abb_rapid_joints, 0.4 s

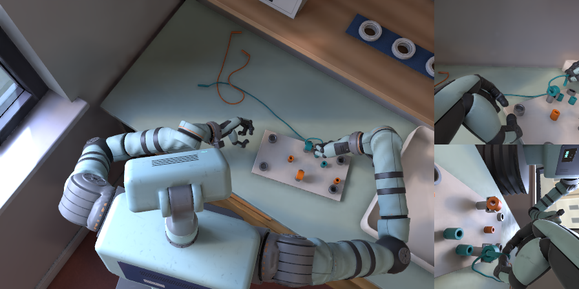R joints 25 63 -9 99 145 -101 -86, 449 -287 90, 40 39 -83, -61 79 7, 0, tips 15 30 90, 16 45 92, 6 38 53. L joints 39 27 -48 122 42 -65 103, 413 -82 92, -13 -78 -61, -99 16 0, 8, tips 15 -25 90, 15 -54 92, 5 -37 62. Torso joints 199. Base. Camera -49 -103 1342, 32 8 -95, 27 -96 1
T_ROB_R: MoveAbsJ [25.4,62.7,-8.7,99.0,145.3,-100.7,-86.0], vmax, fine, tool0;
T_ROB_R: g_MoveTo 0.0;
T_ROB_R: Set_thumb [14.9,30.5,90.0];
T_ROB_R: Set_index [15.6,45.4,91.7];
T_ROB_R: Set_middle [5.8,37.6,53.2];
T_ROB_L: MoveAbsJ [39.4,27.1,-47.8,121.7,41.7,-65.1,102.7], vmax, fine, tool0;
T_ROB_L: g_MoveTo 8.0;
T_ROB_L: Set_thumb [14.7,-24.7,90.1];
T_ROB_L: Set_index [14.6,-53.8,91.7];
T_ROB_L: Set_middle [5.4,-36.8,61.8];
Set_torso [199.0];
Set_base [0.0,0.0,0.0];

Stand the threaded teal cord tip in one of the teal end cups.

T_ROB_R: MoveAbsJ [23.9,61.0,-9.1,98.4,143.0,-100.8,-88.6], vmax, fine, tool0;
T_ROB_R: Set_thumb [15.5,35.3,88.0];
T_ROB_R: Set_index [16.6,39.9,88.4];
T_ROB_R: Set_middle [5.8,37.7,53.2];
T_ROB_L: MoveAbsJ [39.4,27.1,-47.8,121.6,41.7,-65.0,102.7], vmax, fine, tool0;
T_ROB_L: g_MoveTo 7.7;
T_ROB_L: Set_thumb [14.0,-25.2,90.0];
T_ROB_L: Set_index [15.2,-53.2,91.7];
T_ROB_L: Set_middle [5.4,-36.9,62.0];
